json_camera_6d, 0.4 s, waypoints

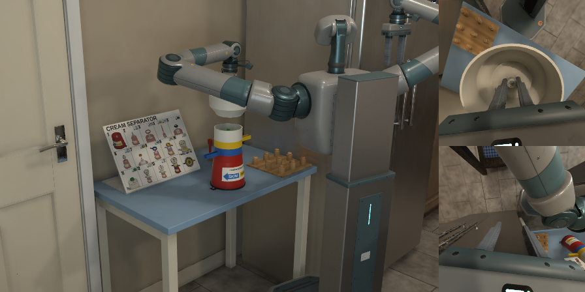R 743 -356 2261, 0 95 31, -86 15 -48, 60. L 44 -159 2292, -1 95 32, -17 31 -94, 25. Base. Camera 883, 0 -95 -32
{"right": {"position": [0.743, -0.356, 2.261], "rotation": [0.506, 0.270, -0.819, -0.863, 0.155, -0.482], "gripper": 0.060}, "left": {"position": [0.044, -0.159, 2.292], "rotation": [0.985, 0.064, -0.159, -0.171, 0.310, -0.935], "gripper": 0.025}, "base": [0.000, 0.000, 0.000]}

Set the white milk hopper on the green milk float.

{"right": {"position": [0.743, -0.357, 2.262], "rotation": [0.506, 0.273, -0.818, -0.863, 0.157, -0.481], "gripper": 0.060}, "left": {"position": [0.037, -0.120, 2.232], "rotation": [0.986, 0.060, -0.159, -0.169, 0.297, -0.940], "gripper": 0.017}, "base": [0.000, 0.001, 0.000]}
